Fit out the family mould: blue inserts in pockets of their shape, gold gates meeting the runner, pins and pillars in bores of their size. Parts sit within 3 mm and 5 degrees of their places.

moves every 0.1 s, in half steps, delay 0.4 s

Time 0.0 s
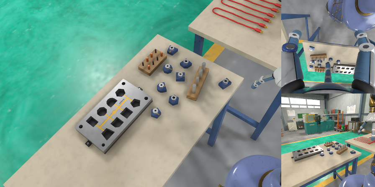C557 R599706370500600500411500454142t500418647i571541647m429541647e607640289

hold
R500496500t500506500i495497500m505497500
R500490502t500512500i490494500m510494500
R495490517i490494500m510494500
R489494543t500509499i491495499m509495499
R481514570t500506500i491495500m509495500
R476536589t500505500i490495500m510495500
R477556583t500506500i490494500m510494500
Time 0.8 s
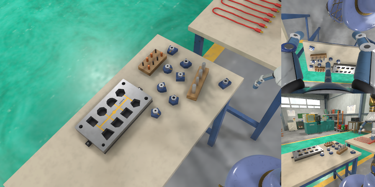C557 R598705371500600500411500454131t500427647i564537647m437537647e607640289

R484568562t500507500i490494500m510494500
R491558533t500508500i490494500m510494500
R496538512t500508500i490494500m510494500
R500518502t500508500i490494500m510494500
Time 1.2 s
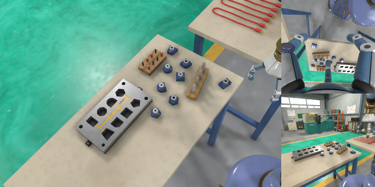C557 R594709386500600499411500454108t500435647i553531647m447531647e603638303

Rt500508500i490494500m510494500
R500500500500500500500t500509500i496497500m504497500
Rt500509500i496498500m504498500
Rt500512500
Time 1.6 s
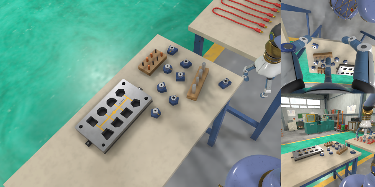C557 R593720392500600500411500454084t500444647i541524647m459524647e600639313

Rt500505499i490495498m510495498
R500494500t500501500i499499500m501499500e500494500
R500478500t500502500i501500500m499500500e500478500
R500462500e500462500
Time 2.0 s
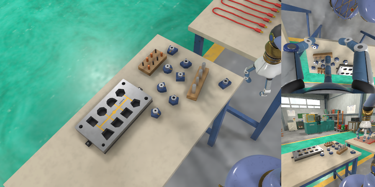C557 R593720392500600500411500454067t500455647i534520647m466520647e600639313

R502452500e500456500
R500450500e500456498
R500456500e500458500
R500468500e500460502
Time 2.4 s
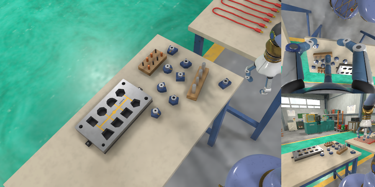C557 R593717392500600500411500454059t500460647i532518647m468518647e600637313

R500484500e500476502
R500496500
hold
hold
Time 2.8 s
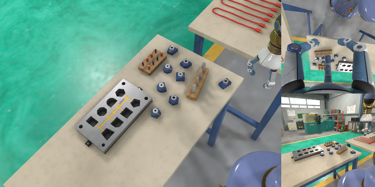C557 R593707392500600500411500454060t500462647i533519647m467519647e600628313

hold
hold
B503500503
B509501508
B517502513
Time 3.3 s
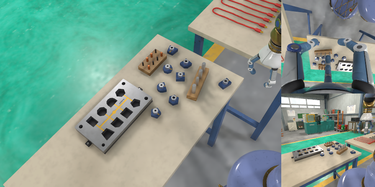C557 R593706392500600500411500454060t500462647i533519647m467519647e600625313

B523503518
B528504524
B534505528
B539505532
B542506535
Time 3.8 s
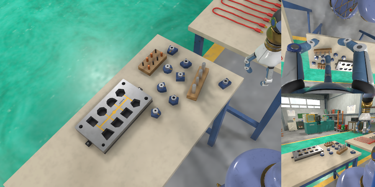C557 R589706395500600500412500452060t500462647i533519647m467519647e598625316

B545506538
B547507539
B548507539
B547507538
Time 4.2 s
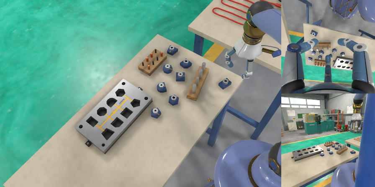C557 R572706404500600500416500445060t500462647i533519647m467519647e587625326

B545506537
B543506535
B539505532
B534505529
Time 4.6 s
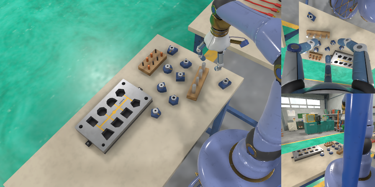C557 R547706415500600500423500436060t500462647i533519647m467519647e571625340

B530504525
B524503519
B517502514
B510501509
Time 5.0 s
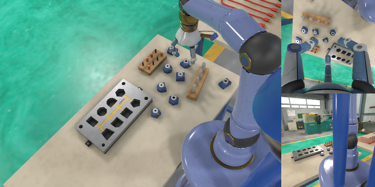C557 R524706423500600500430500428060t500462647i533519647m467519647e556625350

hold
hold
hold
hold
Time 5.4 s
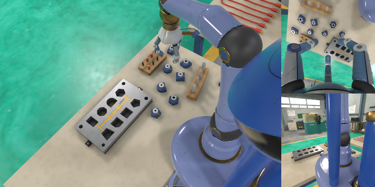C557 R510706426500600500435500424060t500462647i533519647m467519647e546625355

hold
hold
R500502500
R500522500
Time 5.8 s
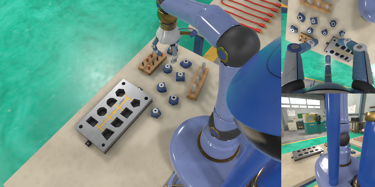C557 R509706426500600500435500424060t500462647i533519647m467519647e545625356

R500548500
R500570500
R500584500
R503592496
R505594493
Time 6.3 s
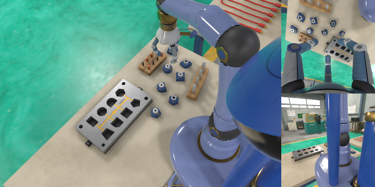C557 R509708426500600500435500424060t500462647i533519647m467519647e545625356

R511592482
R515592470
R518592464
R518590464
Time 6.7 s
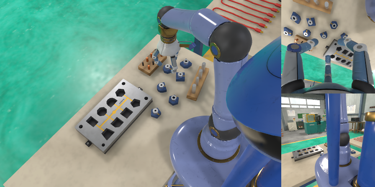C557 R509725426500600499435500424060t500462647i533519647m467519647e541626361

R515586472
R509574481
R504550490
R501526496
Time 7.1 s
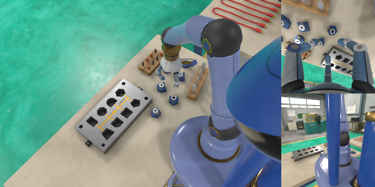C557 R511745421500600500435500424060t500462647i533519647m467519647e537628367

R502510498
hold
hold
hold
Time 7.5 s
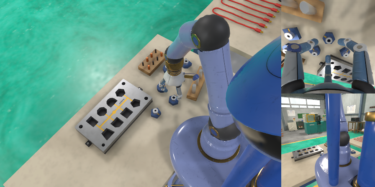C557 R513761417500600500435500424060t500462647i533519647m467519647e532631374

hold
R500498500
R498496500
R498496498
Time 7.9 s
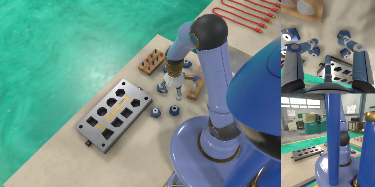C557 R514762416500600500435500424060t500462647i533519647m467519647e532632375

R499498492
R498506473
R496512461
R497510469
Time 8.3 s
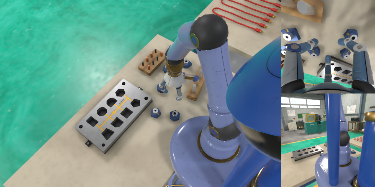C557 R513762416500600500435500424060t500462647i533519647m467519647e532631375

R498506488
R500504498
hold
hold
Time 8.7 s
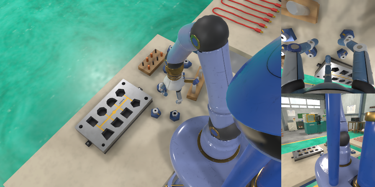C557 R513763411500600500435500424060t500462647i533519647m467519647e532631373

hold
hold
B497500501
B487500501
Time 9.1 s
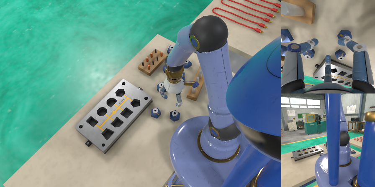C557 R513764410500600500435500424060t500462647i533519647m467519647e531631373

B478500501
B479500502
B489500501
hold
hold
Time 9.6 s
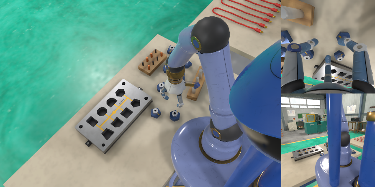C557 R515764408500600500435500424060t500462647i533519647m467519647e533631372

hold
hold
hold
hold
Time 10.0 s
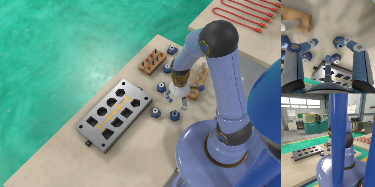C557 R518764405500600500435500424060t500462647i533519647m467519647e537631368

hold
R500496498
R497492493
R486494475
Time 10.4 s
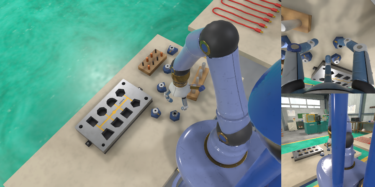C557 R518764405500600500435500424060t500462647i533519647m467519647e537631368

R475500455
R472514449
R476524458
R486524475
R493518491
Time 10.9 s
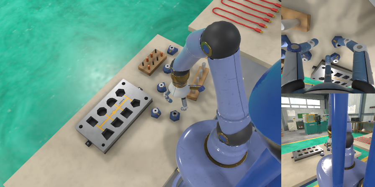C557 R517763403500600500435500424060t500462647i533519647m467519647e537630366

hold
hold
hold
hold
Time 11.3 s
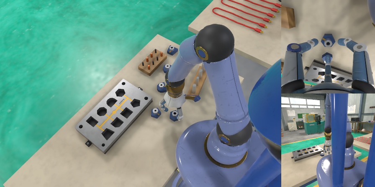C557 R512767394500600500435500424060t500462647i533519647m467519647e533631365

hold
R502510502t500506500i495497500m505497500
R502518502t500511500i490495500m510495500
R501522504t500512500i489494500m511494500
R502520502t500512500i489494500m511494500
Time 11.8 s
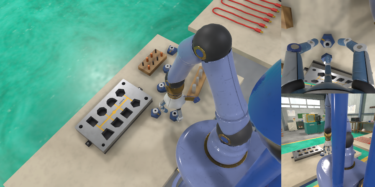C557 R512768394500600500435500424060t500462647i533519647m467519647e532632366

R502514500t500512500i489494500m511494500
R500508500t500504499i494497498m506497498
Rt500515493i481489490m519489490
Rt500503499i496498499m504498499
